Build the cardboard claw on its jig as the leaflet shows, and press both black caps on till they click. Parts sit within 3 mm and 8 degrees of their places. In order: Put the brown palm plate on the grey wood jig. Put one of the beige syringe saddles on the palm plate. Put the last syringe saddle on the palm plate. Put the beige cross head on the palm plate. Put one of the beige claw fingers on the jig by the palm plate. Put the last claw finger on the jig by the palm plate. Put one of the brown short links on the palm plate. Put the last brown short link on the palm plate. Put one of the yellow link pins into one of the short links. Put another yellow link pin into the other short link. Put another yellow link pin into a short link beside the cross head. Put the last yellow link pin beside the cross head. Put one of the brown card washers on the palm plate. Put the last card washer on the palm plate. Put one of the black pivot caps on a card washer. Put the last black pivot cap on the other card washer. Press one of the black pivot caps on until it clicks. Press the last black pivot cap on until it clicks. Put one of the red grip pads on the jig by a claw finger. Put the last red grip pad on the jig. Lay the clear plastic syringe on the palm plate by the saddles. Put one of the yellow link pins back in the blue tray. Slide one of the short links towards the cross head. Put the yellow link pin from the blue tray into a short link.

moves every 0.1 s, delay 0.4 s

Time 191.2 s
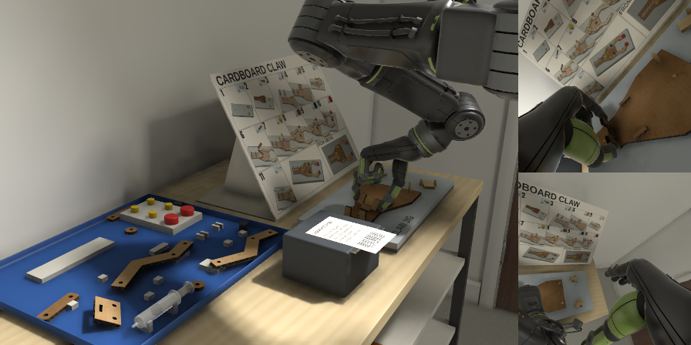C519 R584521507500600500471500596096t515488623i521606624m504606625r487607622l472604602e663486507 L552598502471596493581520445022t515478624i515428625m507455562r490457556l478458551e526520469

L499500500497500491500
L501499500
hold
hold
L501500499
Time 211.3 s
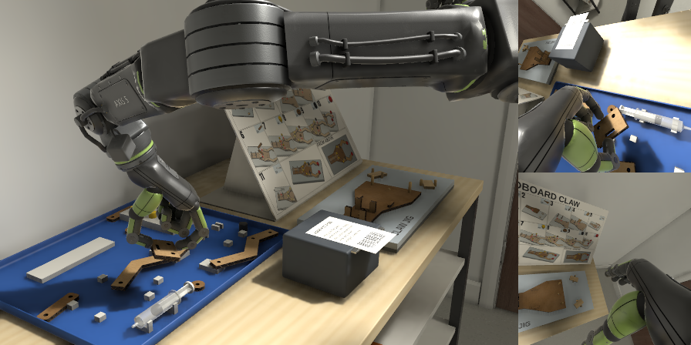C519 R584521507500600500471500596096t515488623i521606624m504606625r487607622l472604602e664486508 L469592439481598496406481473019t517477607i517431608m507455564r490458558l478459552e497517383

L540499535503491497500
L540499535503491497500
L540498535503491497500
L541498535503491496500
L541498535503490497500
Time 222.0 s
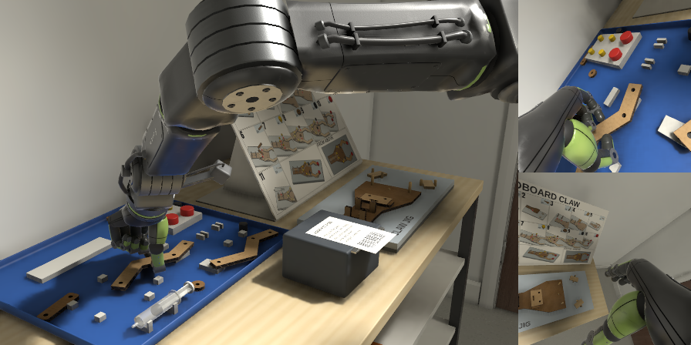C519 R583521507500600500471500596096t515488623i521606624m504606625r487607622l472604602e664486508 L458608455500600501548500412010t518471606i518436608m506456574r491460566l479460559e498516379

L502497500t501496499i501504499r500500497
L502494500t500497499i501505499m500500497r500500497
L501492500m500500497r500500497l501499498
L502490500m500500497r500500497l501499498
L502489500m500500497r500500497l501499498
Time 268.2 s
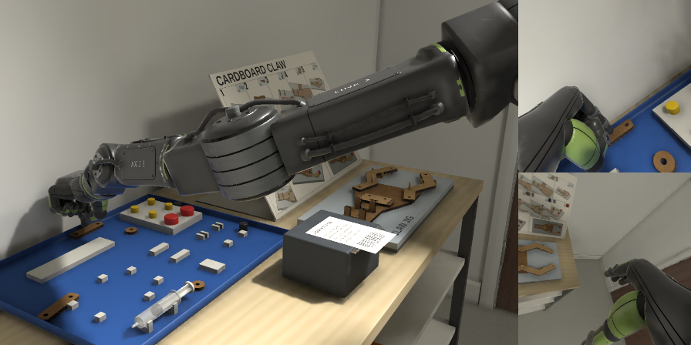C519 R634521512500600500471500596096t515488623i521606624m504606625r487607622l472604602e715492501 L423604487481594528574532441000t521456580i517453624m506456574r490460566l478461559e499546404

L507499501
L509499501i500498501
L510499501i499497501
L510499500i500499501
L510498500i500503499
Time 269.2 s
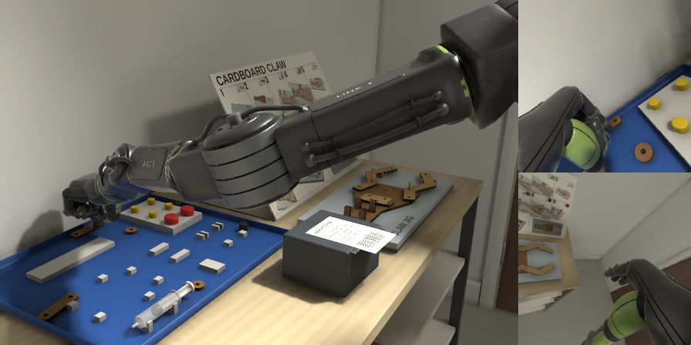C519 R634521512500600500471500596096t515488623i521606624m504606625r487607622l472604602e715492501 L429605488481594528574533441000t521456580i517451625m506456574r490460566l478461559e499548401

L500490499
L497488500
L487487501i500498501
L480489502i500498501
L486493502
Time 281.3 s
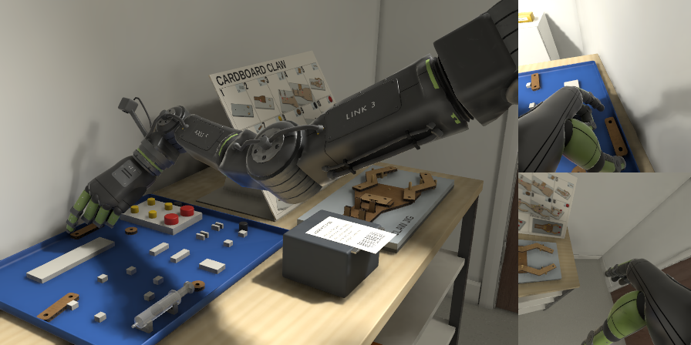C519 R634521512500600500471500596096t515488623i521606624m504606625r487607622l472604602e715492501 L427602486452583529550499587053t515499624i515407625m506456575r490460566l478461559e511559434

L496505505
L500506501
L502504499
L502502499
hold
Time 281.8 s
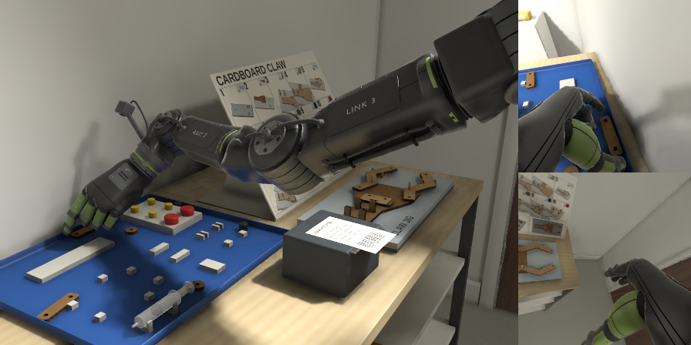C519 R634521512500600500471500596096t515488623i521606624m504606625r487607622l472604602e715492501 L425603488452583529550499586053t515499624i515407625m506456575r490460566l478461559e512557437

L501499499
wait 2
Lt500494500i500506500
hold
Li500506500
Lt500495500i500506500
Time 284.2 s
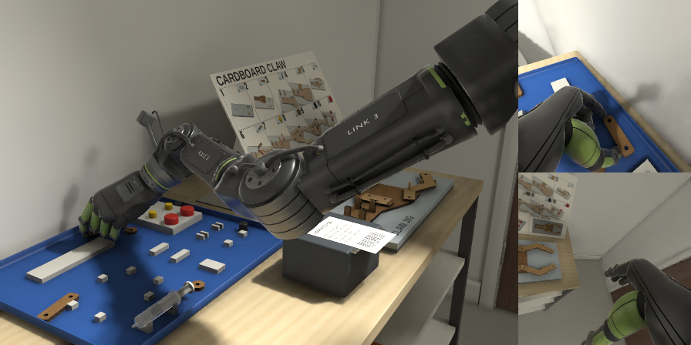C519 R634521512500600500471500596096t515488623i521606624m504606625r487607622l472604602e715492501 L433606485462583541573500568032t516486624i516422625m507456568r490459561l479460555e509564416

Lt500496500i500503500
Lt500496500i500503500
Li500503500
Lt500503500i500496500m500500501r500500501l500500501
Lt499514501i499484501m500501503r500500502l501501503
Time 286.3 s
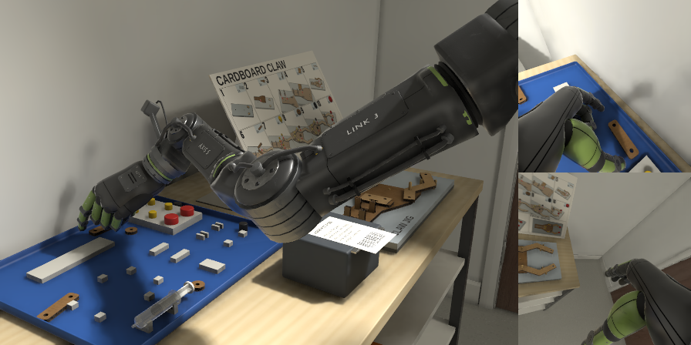C519 R634521512500600500471500596096t515488623i521606624m504606625r487607622l472604602e715492501 L434600485464583543575499566052t515499625i515407626m507456574r490460566l478461559e508562413

hold
hold
hold
L499505504499502500500t500495500i500505500
L498511507499504499500t500489500i500511500
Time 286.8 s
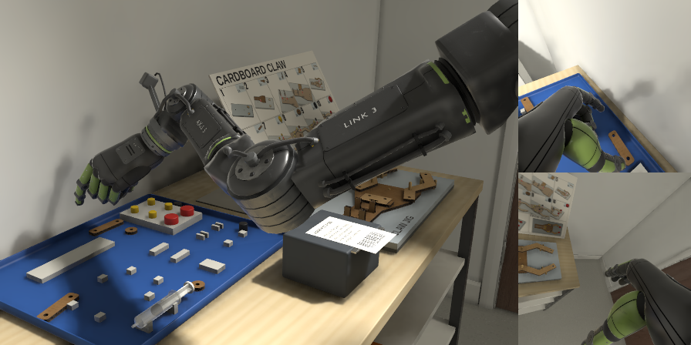C519 R634521512500600500471500596096t515488623i521606624m504606625r487607622l472604602e715492501 L434589485464583543575499566052t515499625i515407626m507456574r490460566l478461559e506560412

L499508506498507498500t500489500i500511500
L499502502496511498500t500490500i500511500
L499499500495513497500t500490500i500511500
L500499500495513497500t500491500i500512500
L500498500496513497500t500491500i500506500
L500499500495513497500t500492500i500506500e494490494
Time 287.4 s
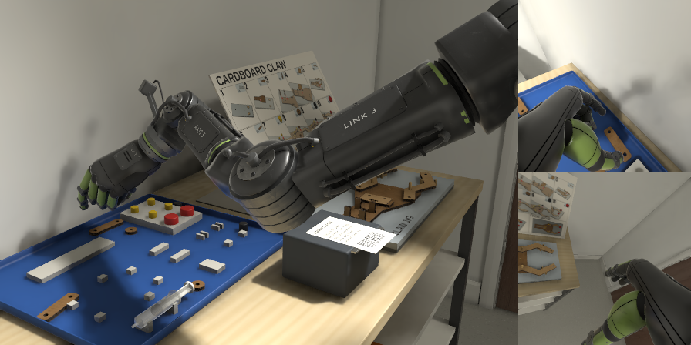C519 R634521512500600500471500596096t515488623i521606624m504606625r487607622l472604602e715492501 L434593487468584543579499561038t515490625i515417626m507456574r490460566l478461559e506560414

L499499500495513498500t500497499i500506499m500500499r500500499
L499498500495513499500t500497500i500503500m499500500r499500500
L500499500495513499500t500497499i500504499m500500499r500500499
L500499501495513498500t500498500i500499500m500500501r500500501
L501499501494513498500
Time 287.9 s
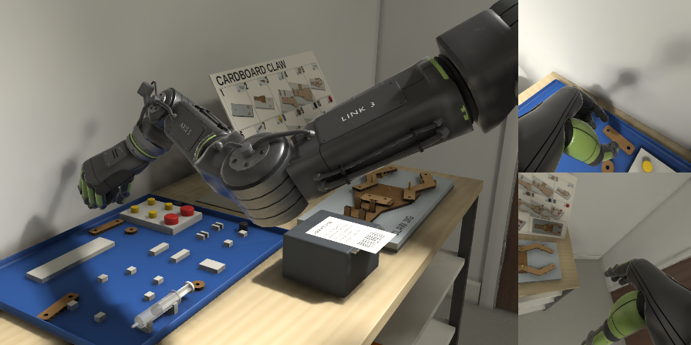C519 R634521512500600500471500596096t515488623i521606624m504606625r487607622l472604602e715492501 L433594488484590541592499539018t515477625i515430626m507456574r490460566l478461559e503556411

L500498500494513499500
L500498500495512500500
L500498501495512500500
L501498501495513500500
L501499500494513501500
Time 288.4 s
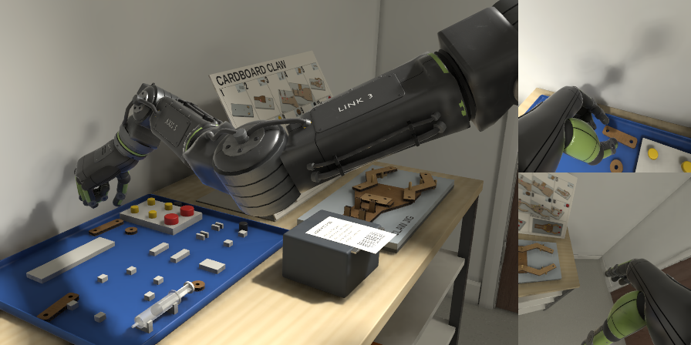C519 R634521512500600500471500596096t515488623i521606624m504606625r487607622l472604602e715492501 L433594488496594533599499515013t515473624i515434625m506457574r490460566l478461559e502552410

L501499501494513501500
L500498501495513501500
L501499501495513501500
L501499500495513501500
L501499501495513502500
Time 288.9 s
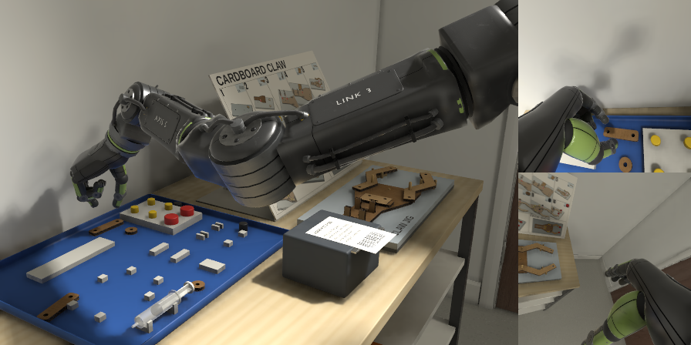C519 R634521512500600500471500596096t515488623i521606624m504606625r487607622l472604602e715492501 L433595488503597523600499490013t515473624i515433625m506457575r490460567l478461559e500550411

L500499501494512503500
L501499502495512502500
L501500501495513502500
L502500501495513503500
L501502502495512503500
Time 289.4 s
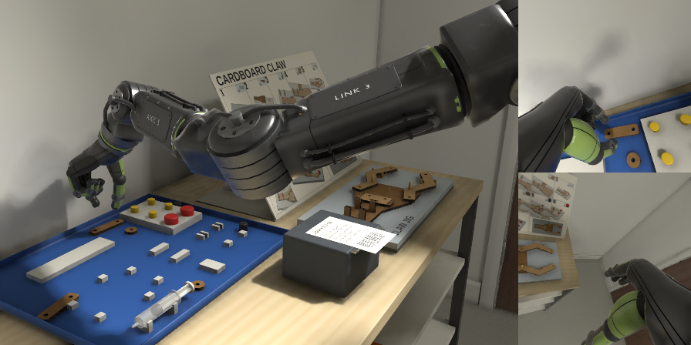C519 R634521512500600500471500596096t515488623i521606624m504606625r487607622l472604602e715492501 L433595489505599512594499466013t515473624i515433625m506457575r490460567l478461559e500548413

L500509505497508502500
L499515507499504501500
L500510504
L501502501
hold
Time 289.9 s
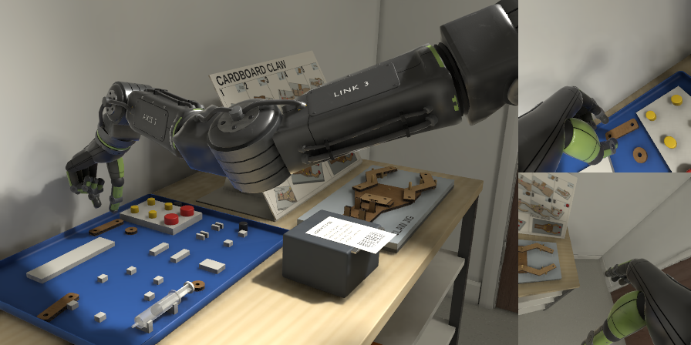C519 R634521512500600500471500596096t515488623i521606624m504606625r487607622l472604602e715492501 L433596489502600501583499444013t515473624i515433625m506457575r490460567l478461559e500548416

hold
hold
L501502499
L501506499
L501507499
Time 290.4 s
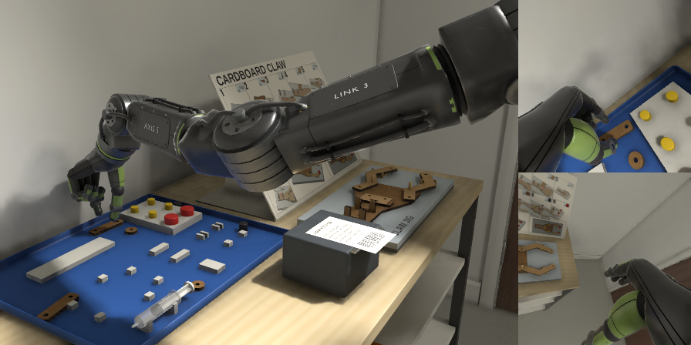C519 R634521512500600500471500596096t515488623i521606624m504606625r487607622l472604602e715492501 L432601492501600499581499441013t515473624i515433625m506457575r490460567l478461559e501549419

L501506499
L502505499
L502503499
L501500499
hold
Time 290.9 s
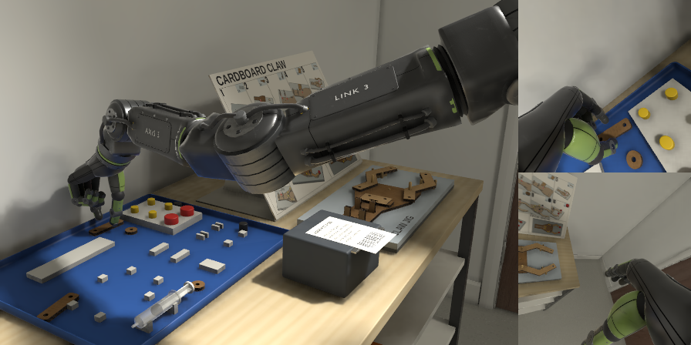C519 R634521512500600500471500596096t515488623i521606624m504606625r487607622l472604602e715492501 L432603492501600500581499441013t515473624i515433625m506457575r490460567l478461559e502550420

hold
Lt500496500i500504500
hold
Lt500496500i500505500
Lt500496500i500505500
Li500505500
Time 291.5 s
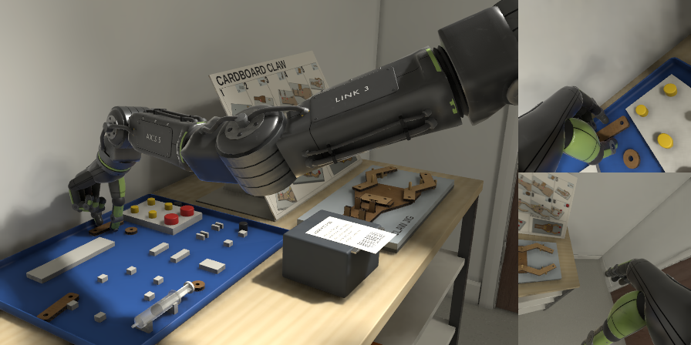C519 R634521512500600500471500596096t515488623i521606624m504606625r487607622l472604602e715492501 L432605491501600500581499441013t515473624i515433625m506457575r490460567l478461559e502551420

Lt499496500i500503500
Lt500497499i501504499m500500499r500500499
Lt500497499i501505498m500500497r500500497l501499498
Lt501495498i501507498
L503499497m500500497r500500497l501500497
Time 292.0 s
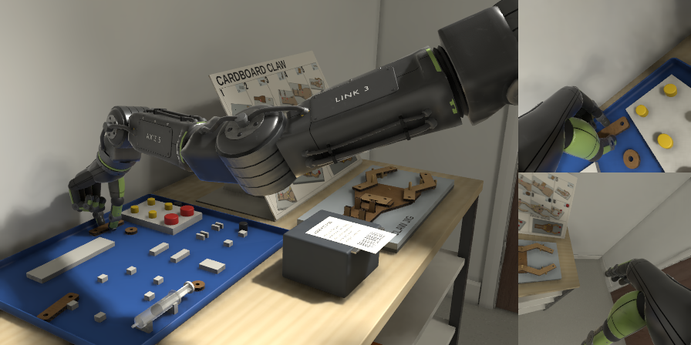C519 R634521512500600500471500596096t515488623i521606624m504606625r487607622l472604602e715492501 L432605491501600500581499441006t515468624i515438626m506457575r490460567l478461559e502551420

L506499494i501505499m500500497r500500497l500500498
L508499491m500500497
L509500490
L509500491r500499499
L508501494m500500499
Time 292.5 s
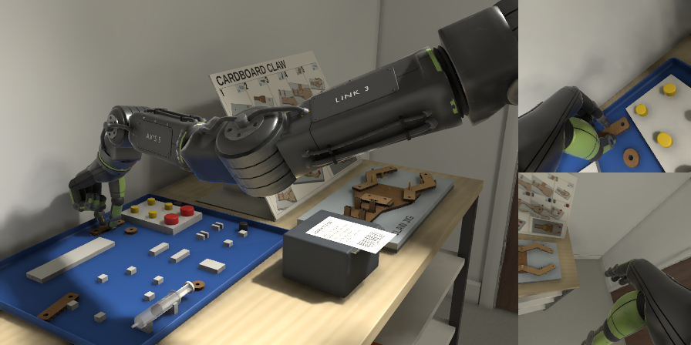C519 R634521512500600500471500596096t515488623i521606624m504606625r487607622l472604602e715492501 L432605491501600500581499441002t516466623i516441625m507456571r490460563l479460556e502551419

L505501496
Ll500500499
hold
hold
Lt499501501i499500500l500500501
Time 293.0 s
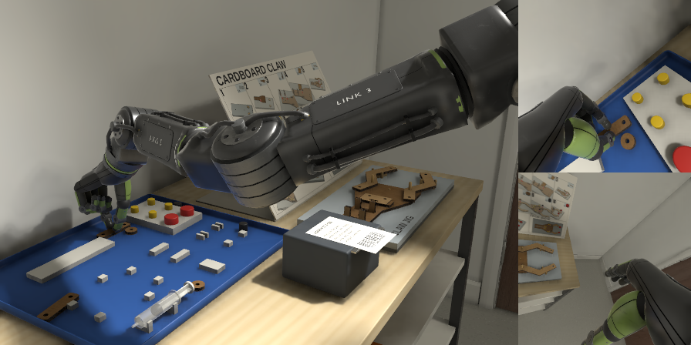C519 R634521511500600500471500596096t515488623i521606624m504606625r487607622l472604602e715492501 L436605487501600500581499441000t516463623i517444624m507456568r490459561l479460555e501551412

Lt499505501i499496500m500500502r500500502
Lt499509502i498491501m500500505r500502503l500500502
Lt500510501i499489501m500500505r500502503
Lt500509501i499489501m500501503r500500502l500500502
Lt500504500m500500502r500500502
Lt500501500i500497500l500500502
Lr500500501
L501497500l501501502
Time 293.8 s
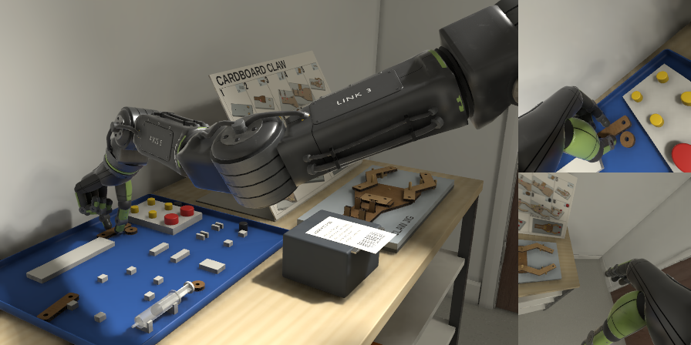C519 R634521512500600500471500596096t515488623i521606624m504606625r487607622l472604602e715492501 L436605487501600499581499441008t515470624i515437625m507456573r490461564l478460557e501551411

L501495500i500501500
L501492499
L501487499
L501482499
L501475500
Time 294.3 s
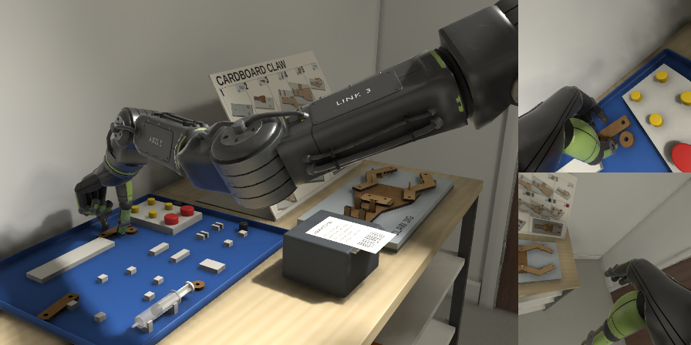C519 R634521512500600500471500596096t515488623i521606624m504606625r487607622l472604602e715492501 L436605487501600499581499441014t515473624i515432625m507456575r491460566l479461560e501551411

L501471500
L501470500
L501477499
L501488499
hold
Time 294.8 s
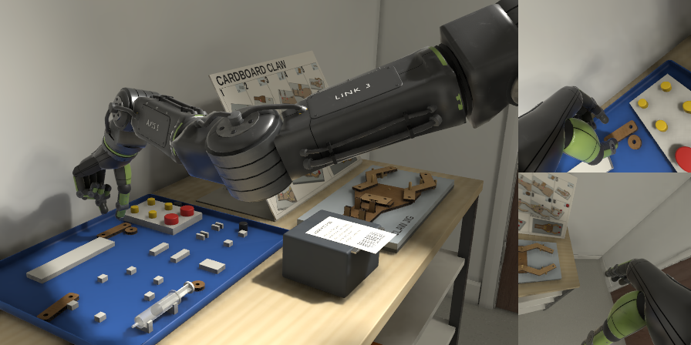C519 R634521512500600500471500596096t515488623i521606624m504606625r487607622l472604602e715492501 L436596487501600500581499441014t515473624i515433625m507456575r491460566l479461560e500548410

hold
hold
Lt500501501i499498501
Lt500509502i499489502
Lt500522502i499476502
Lt500532499i500471499
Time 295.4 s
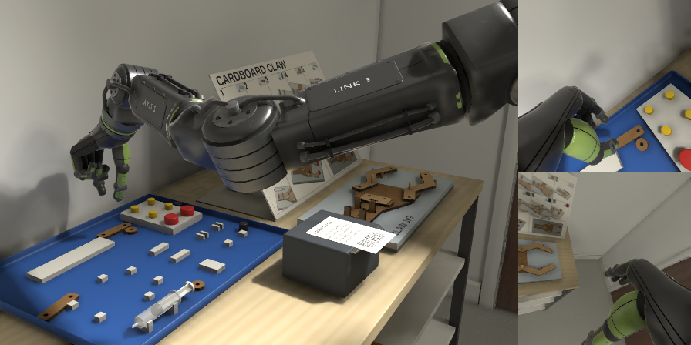C519 R634521512500600500471500596096t515488623i521606624m504606625r487607622l472604602e715492501 L436589487501600500581499441014t515473624i515433625m507456575r491460566l479461560e498545409

Lt500529497i501474496
hold
Lt500508498
hold
hold
Le498494499
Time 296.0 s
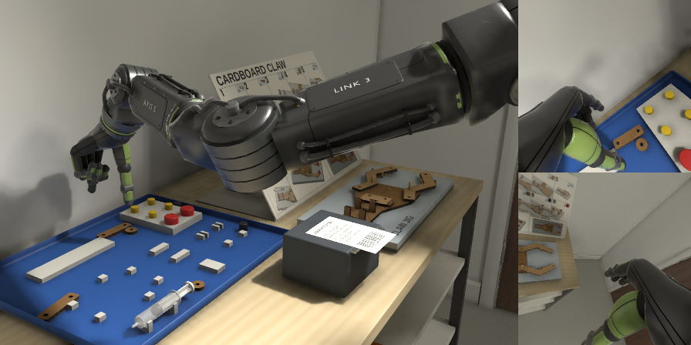C519 R634521512500600500471500596096t515488623i521606624m504606625r487607622l472604602e715492501 L436589487501600500581499441061t515504625i515401626m507456575r491460566l479461560e498545409

L502498500e496488497
Le495486497
L501499500500501500500e496486498
Le497486498
L501498499e497488499
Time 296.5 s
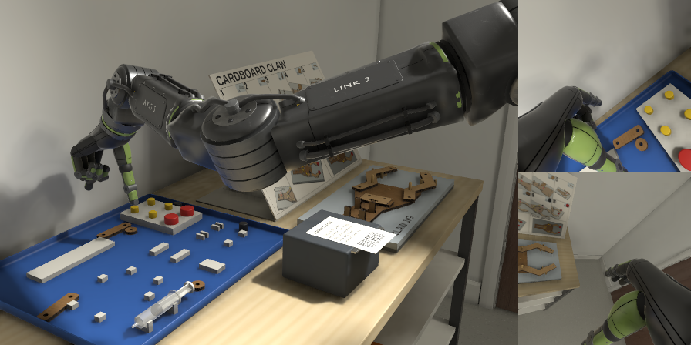C519 R634521512500600500471500596096t515488623i521606624m504606625r487607622l472604602e715492501 L436589487501600499581499441072t515512623i515394624m507456575r491460566l479461560e498544409

Le497489500
Le498489499
L502498500e498489500
Le498490501
hold
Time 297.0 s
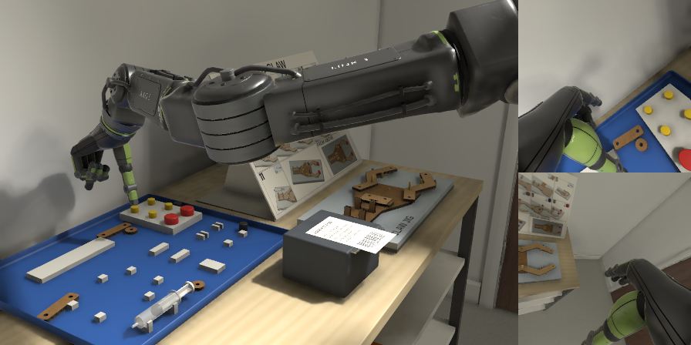C519 R634521512500600500471500596096t515488623i521606624m504606625r487607622l472604602e715492501 L436589487501600499581499441072t515512623i515394624m507456575r491460566l479461560e496537408

hold
hold
L501506498t500490502i500510502
L501515498t500488502i500511502
L501523497501499501500t500487501i500513501
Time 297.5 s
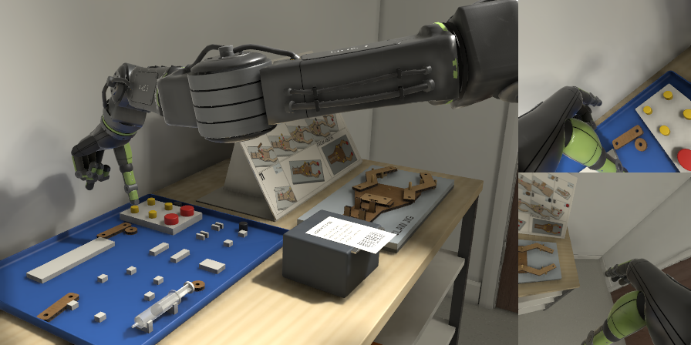C519 R634521512500600500471500596096t515488623i521606624m504606625r487607622l472604602e715492501 L436589487501600499581499441072t515512623i515394624m507456575r491460566l479461560e495531407

L501526497501498501500t500490496i500511493
L501524497t500491492i500510489e501506505
L501519498t500489485i500511483
L501510499t501491485i501510488
Lt501489490i501510494
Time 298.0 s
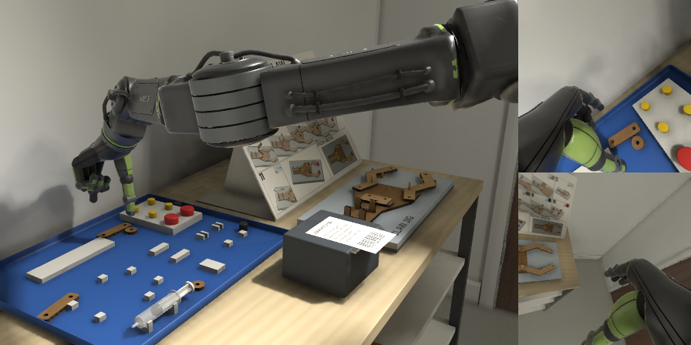C519 R634521512500600500471500596096t515488623i521606624m504606625r487607622l472604602e715492501 L436595486500600500581500441054t515500625i515406626m507456575r491460566l479461560e495533408

Lt501493497i500499500
Lt500497498i500501499m500500498r500499499l500499498
Lt500497499i501505499m499500500r500499500l500500499
Li501506499
Lt500497500i500505500m500500501l500500501
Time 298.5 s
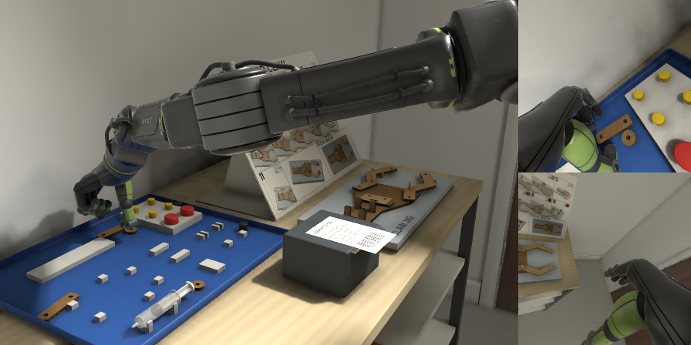C519 R634521512500600500471500596096t515488623i521606624m504606625r487607622l472604602e715492501 L435605486500600500582500442028t516484608i516425608m507456575r491460566l479461560e496536409

L501502499500499500500i500502500
L500507498
L500509499500499500500i500502500
L500508499t500499499i500502499m500500497r499500498l500500498
L501505499i500501500m499500500r499500500l500501500
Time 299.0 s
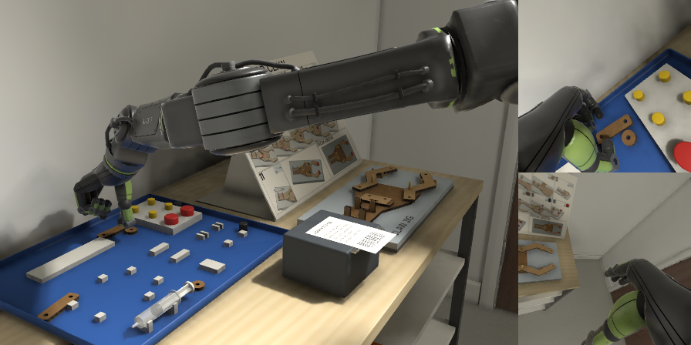C519 R634521512500600500471500596096t515488623i521606624m504606625r487607622l472604602e715492501 L435604486500600500582500442020t516478606i517430607m506456574r491459566l479461559e496536409

L502503500t501499500i500499500m500500501
Ll500500501
L501499499r500500501
hold
hold
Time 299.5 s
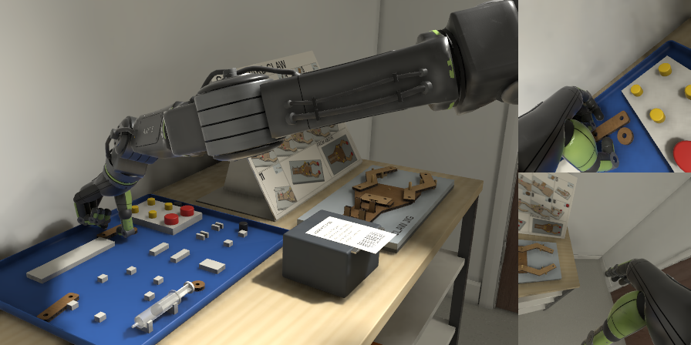C519 R634521512500600500471500596096t515488623i521606624m504606625r487607622l472604602e715492501 L435609485500600500583500444016t516476606i517433607m506456573r490459565l479461559e496538411

Lt500495500i500504500
Li500505500
hold
Lt500498500i500505500
Li500505500
Lt500498500
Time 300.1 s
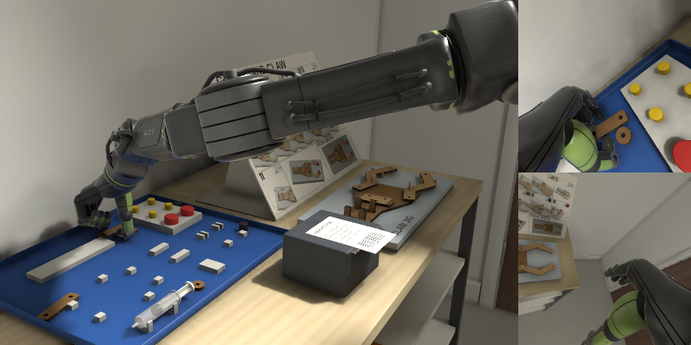C519 R634521512500600500471500596096t515488623i521606624m504606625r487607622l472604602e715492501 L435610485500600500583500444015t517474606i517432607m506456575r490460566l478461560e496538411

Lt500497500i500501500
Lt500499499i500502499m500500499r500500499
Lt501498498i501504498m500500497r500500497l501500497
L501497500
L501495500t500497499i501505498m500500497r500500497
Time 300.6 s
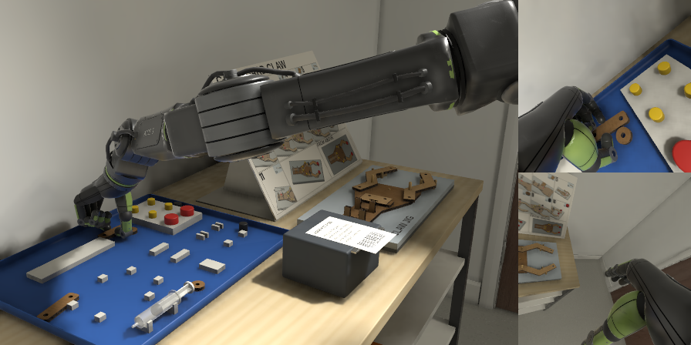C519 R634521512500600500471500596096t515488623i521606624m504606625r487607622l472604602e715492501 L435610485500600500583500444007t517470607i518439608m506456575r490460566l478461560e496538411

L501491499m500500497r500500497l501499497
L501489499m500500497
L501489500t500497498m500500497r500500497
L502490500m500500497r500499497l500500498
L501493499
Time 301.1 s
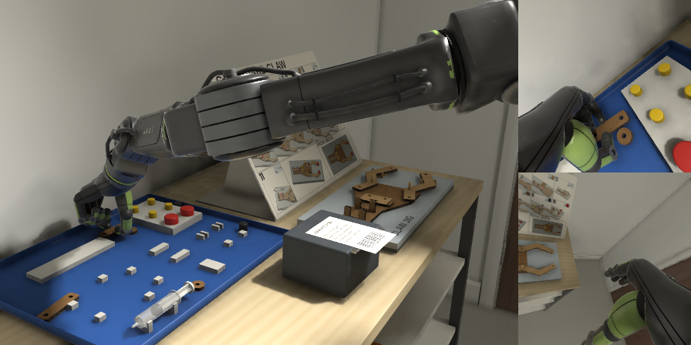C519 R634521512500600500471500596096t515488623i521606624m504606625r487607622l472604602e715492501 L435609485500600500583500444006t518469607i518439608m507456571r490460563l479461557e496538411

Lm500500497r500499498l500499498
hold
hold
L502487500
L504476500
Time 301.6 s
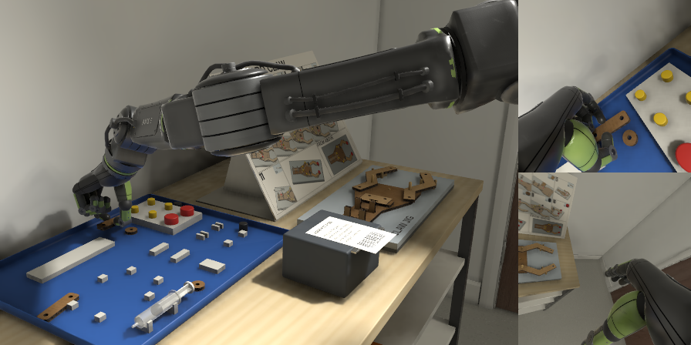C519 R634521512500600500471500596096t515488623i521606624m504606625r487607622l472604602e715492501 L435605485500600500583500444006t518469607i518439608m507456566r490459559l479460553e496536410

L517473500500503500500
L532477500500506500500
L544485500500508499500
L551491501501509498500
L553496502501509498500
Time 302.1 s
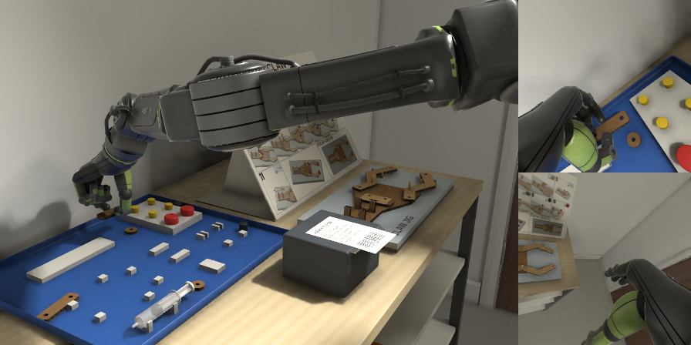C519 R634521512500600500471500596096t515488623i521606624m504606625r487607622l472604602e715492501 L436599486500600500582500443006t518469607i518439608m507456565r490459558l479459552e495534408

L553498502500510498500
L553499501500510498500
L553498501500510498500
L553499502500510498500
L552498503500510498500
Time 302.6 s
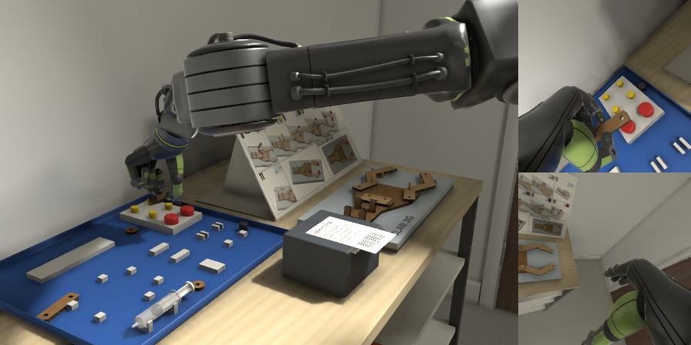C519 R634521511500600500471500596096t515488623i521606624m504606625r487607622l472604602e715492501 L461593486501600501572500431006t518469607i518439608m507456565r490459558l479459552e494527396

L552499505500510498500
L552499508500509499500
L552498510500509499500
L551498511500510498500e499509516
L550498513500510498500
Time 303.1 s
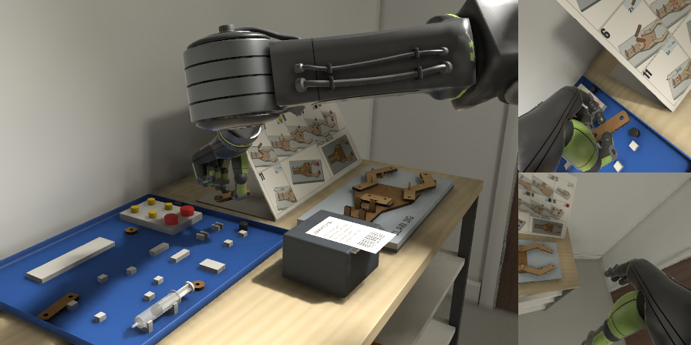C519 R634521512500600500471500596096t515488623i521606624m504606625r487607622l472604602e715492501 L490593487504600500558498419006t518469607i518439608m507456565r490459558l479459552e495525393

L550498515500510499500
L550499516499510499500
L548498518500509499500
L547499519500509498500
L548499520500510498500
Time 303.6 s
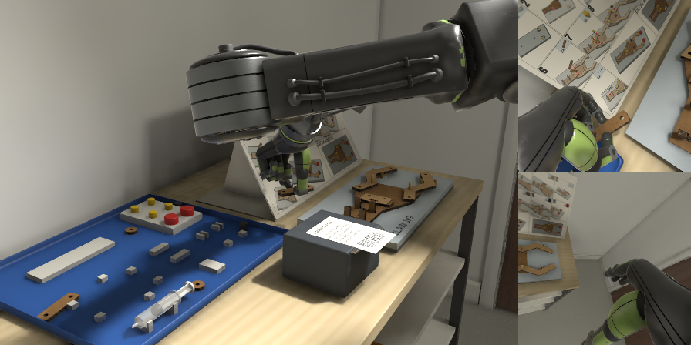C519 R634521512500600500471500596096t515488623i521606624m504606625r487607622l472604602e715492501 L518593494506600499542497409006t518469607i518439608m507456565r490459558l479459552e495530400

L548499520500510499500e512517539
L547500519500509500500e514515539
L544501517500508499500
L539503515500506499500
L529507511500503500500
